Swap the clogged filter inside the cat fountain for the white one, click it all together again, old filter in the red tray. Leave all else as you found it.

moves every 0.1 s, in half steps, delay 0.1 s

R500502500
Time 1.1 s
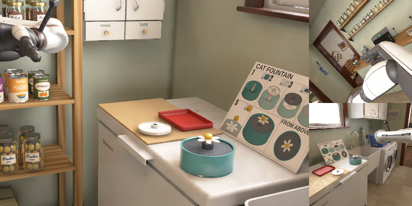C516 R413549516524516404406480473136t521485675i530648677m506649678r482650673l460647646e324549587

B503500500
B511500500
B522500500
B533500500
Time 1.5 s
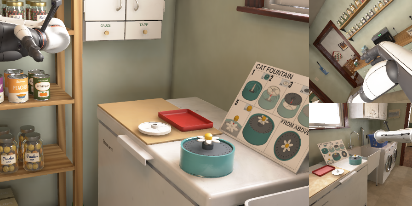C516 R416549516525516404406480472136t521485675i530648677m506649678r482650673l460647646e326549587

B543500500
B551500500
B557500500
B562500500
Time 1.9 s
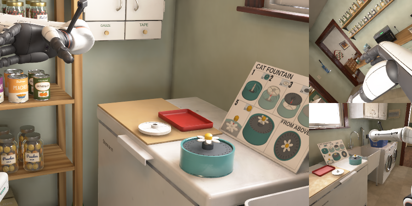C516 R436549516525516404406480472136t521485675i530648677m506649678r482650673l460647646e344549587

B566500500
B567500499
B567500499
B563500500
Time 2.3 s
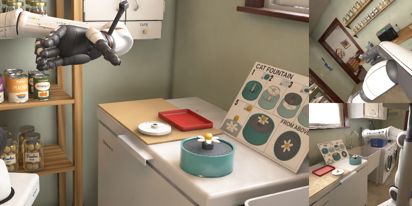C516 R464549515524516404406479473136t521484675i530648677m506649678r482650673l460647646e372549587

B559500500
B553500500
B545500500
B537500500
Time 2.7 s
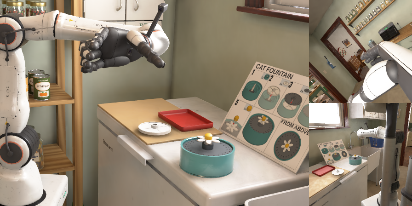C516 R489549515524516404406479473136t521484675i530648677m506649678r482650673l460647646e398549587

B527500500
B516500500
hold
hold
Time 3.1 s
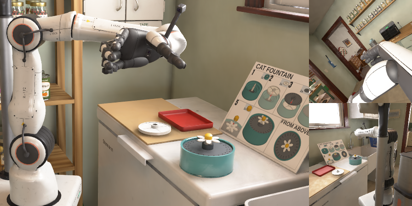C516 R499549515524516404406480473136t521484675i530648677m506649678r482650673l460647646e410549587

hold
hold
hold
Ri499500500m500496500
Ri497500500m500472496r500482502l500495503
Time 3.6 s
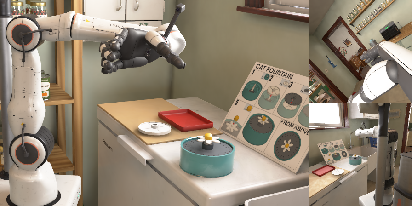C516 R499549515524516404406480473136t521484675i530648677m506649678r482650673l460647646e410549587

Ri494500500m501433475r500445491l503462510
Ri493500499m503422441r502414454l509421491
Rm503446436r504429429l510416450
Rm502480455r503466438l506450434
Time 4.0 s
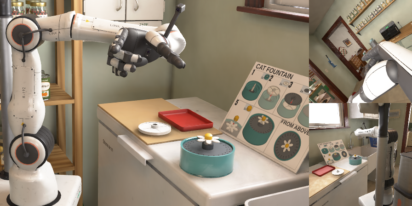C516 R499549515524516404406480473102t521484675i523646677m507570636r484573646l467584649e410549587

Rr501494466l501489453
Rm500500495r500500488l501501483
Rt500501500i499501500r500501494l501501493
R506504511503496503500t500506501i500495500m500500499
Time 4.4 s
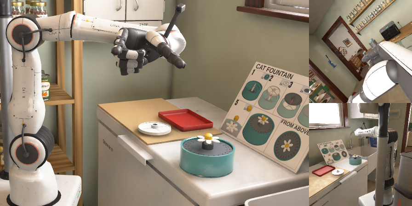C516 R499549515524516404406480473097t521484675i522643678m509562606r485556596l470555589e410549587

R515504528507490507500t500511501i500490500
R524512547512482511500t500515501i500488500
R533520561515476514500t500513501i500489500l500500499
R538530568516474515500t500512500i500488500
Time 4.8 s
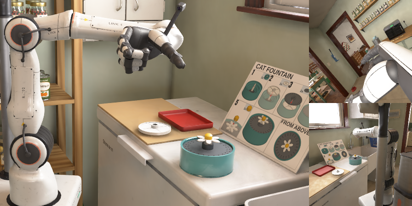C516 R503551522532524408410476463077t522498677i522632678m509562606r486557594l470555585e409549586

R539538567518472516500t500512500i500488500
R538542565518470516500t500510500i500489500
R535544562519470515500t500511500i500488495
R535548560519472515500t500510499i500488488
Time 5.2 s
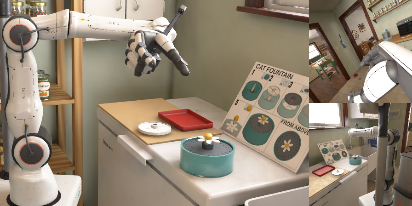C516 R512559538546539420423472443056t522512677i522617678m509562606r486557594l470555585e406549586

R536550558519472518500t500509495i501488481
R536554558519470518500t500509491i502489484
R535554557520470516500t501509483i502490491
R535556557520470516500t500505489i501491497
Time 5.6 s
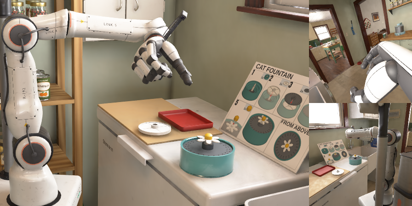C516 R520571551554555436440472425035t522525670i523600658m509562606r486557594l470555585e405549585

R533556555519470515500t500504489i500497499
R533558553519470515500t501508493i500497499
R534560551519470518500t502511495i500498500
R534562551519470518500t500502502i501496499
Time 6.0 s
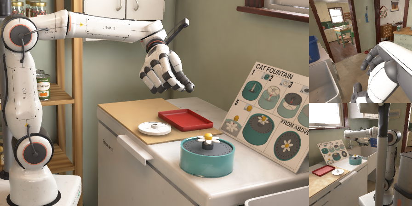C516 R528584564558568456459477411023t523533656i524594656m509562605r486557594l470555585e405549584

R534562548520470516500t499495502i500499500
R534564548520472516500t500499499
R534566545520472516500t500501498i500499500
R534570543520470516500t501513495i502488496m500500497r500500497l500501497
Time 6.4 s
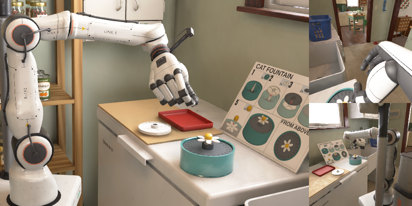C516 R536598576555580477481486403022t523534656i524593656m509562605r486557594l470555585e406549585

R534570537519470515500t501506499i500499500m500500501r500499500l501500500
R529562530516474512500i499503501m500500501r500500501
R522550518515480511500i499506502
R513532507510488507500
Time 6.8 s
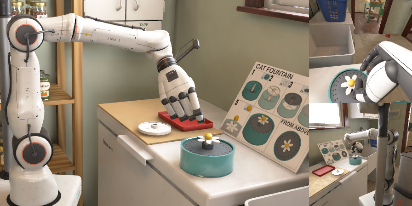C516 R542612585549587498501497400014t524541655i525591656m509562605r486557594l470555585e409549586

hold
hold
R499502499
hold
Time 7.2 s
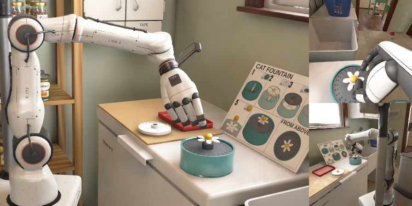C516 R543614585547588502504500400014t524541655i525592656m509562605r486557594l470555585e409549586

R510514498
R523528496
R525538496
R517540497
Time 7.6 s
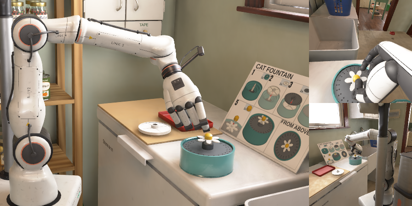C516 R546618585547588502504500400014t524541655i525592656m509562605r486557594l470555585e412549587

R507534498
R501528499
R500516500
hold
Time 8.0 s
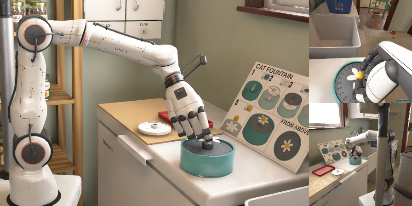C516 R548625585547588502504500400014t524541655i525592656m509562605r486557594l470555585e415549588

hold
R499502499
hold
hold
R499504499
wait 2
R499504499
R499506499
R499508499
R499502499i499501500
hold
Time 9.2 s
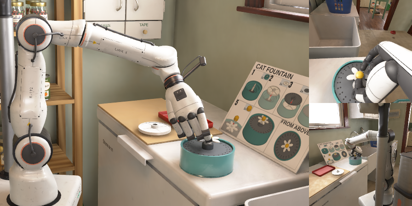C516 R548625585547588502504500400015t525541655i525592656m509562605r486557594l470555585e415549588

hold
R500502500t499500500
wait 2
R499500499
R499498499t500503500i500498500
Rt500505500i500495500
R500500500
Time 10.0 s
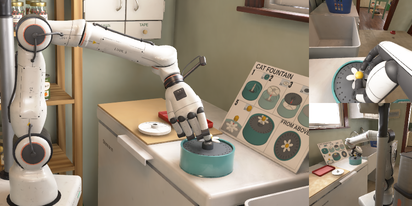C516 R548625585547588502504500400015t524541655i524593656m509562605r486557594l470555585e415549588

Ri500495500
Rt501497500i501495500
Ri501495500
Ri501495500
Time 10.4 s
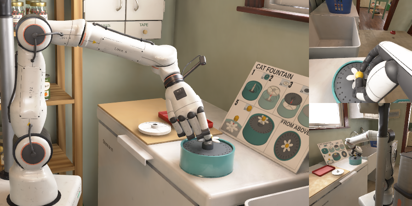C516 R548624585547588502504500400009t524544655i525587657m509561605r486557594l470555585e415549588

Rt500504499i500497498r500500499
Rt501513495i502490494m500500496r500500496l500501497
Rt502520492i503483490m500499495l501500496
Rt502520491i504481489r500500496l501500496
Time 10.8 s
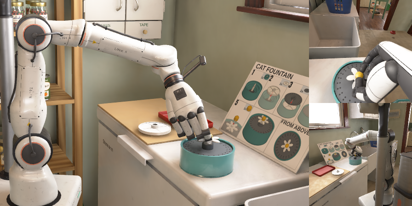C516 R548624585547588502504500400006t525546654i526584656m509562603r486557592l470556583e415549588

Rt502520491i504481490m500500495r500500496l501501496
Ri503480490m500500495r500500496l501501496
Rt501520491r500501496
Ri500480488m500500496r500501496l500501497
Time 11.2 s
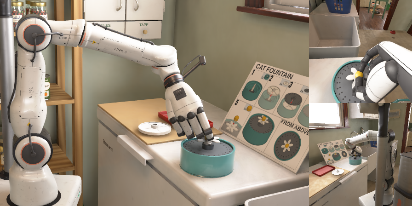C516 R548624585547588502504500400005t524546654i526584657m509561597r486557587l470557578e415549588

Rm500500496r500501496l500501497
hold
Rm500501497r499501497l500501497
R500498500
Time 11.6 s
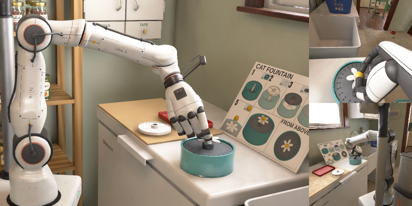C516 R548624585547588502504500400005t525546654i525584656m509561592r486558583l470558575e415549588

R500494500m500502498r499502498
R499488499
R499484499m500502498r500502499l500501499
R499486499
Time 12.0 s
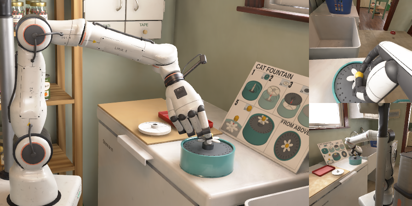C516 R548622585547588502504500400006t525546655i525584656m509563590r486559580l469559573e415549588

R500492500
R500492500
R500492500
R500492500
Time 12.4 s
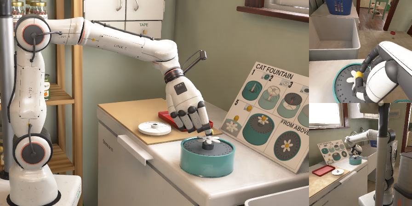C516 R548620585547588502504500400006t525546655i525584656m509564589r486560580l469560572e414549587

R499492499
R499496499
hold
R500502500
